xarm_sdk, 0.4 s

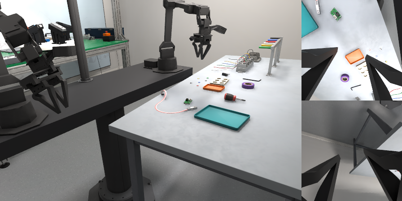R 413 -433 183, 38 19 -90, -66 74 -12, 50. L 425 275 195, 0 -3 -100, -77 64 -2, 59. Camera 969 -662 413, -64 67 -38, 74 67 -5
right.set_servo_cartesian([412.8, -432.6, 183.5, -172.5, 24.3, -135.3])
right.set_gripper_position(644)
left.set_servo_cartesian([425.4, 275.5, 195.2, -179.0, -1.5, -130.0])
left.set_gripper_position(760)

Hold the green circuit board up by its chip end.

right.set_servo_cartesian([424.0, -365.8, 177.5, -166.2, 29.4, -118.2])
right.set_gripper_position(555)
left.set_servo_cartesian([433.6, 241.4, 167.3, -179.3, -1.6, -113.8])
left.set_gripper_position(721)
